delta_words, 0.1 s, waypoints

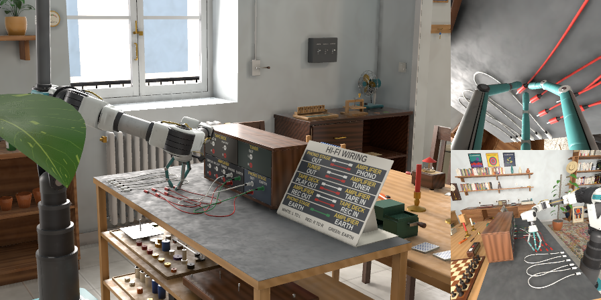R -214 687 2556, -22 93 29, -66 7 -75, 18, tips 0 -17 199, 11 7 198, -14 8 200. Base. Camera 700, 0 20 98, 100 0 0

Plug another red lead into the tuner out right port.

R left 1 down 7 away 1 tipaway 0 close 7t500504500i500499502m506497500 B500500500
